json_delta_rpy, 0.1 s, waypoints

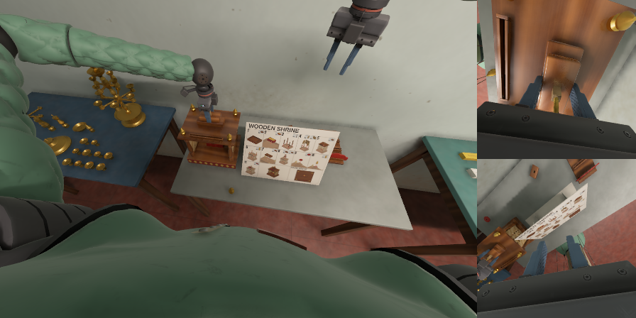R 639 -195 1329, 0 0 -100, -38 -92 0, 36. L 667 232 1049, 0 0 -100, 100 2 0, 48. Base. Head 9 59. Camera 132 11 1590, 51 8 -86, 16 -99 0

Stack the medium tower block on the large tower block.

{"right": {"position": {"x": -0.6, "y": -0.2, "z": 0.4}, "rotation": {"roll": 0.1, "pitch": 0.2, "yaw": 0.0}}, "left": {"position": {"x": -0.3, "y": 0.0, "z": -0.8}, "grip": 0.56}, "base": {"forward": 0.1, "left": -0.1, "turn_left": 0.0}, "head": {"pan": 0.0, "tilt": -0.3}}
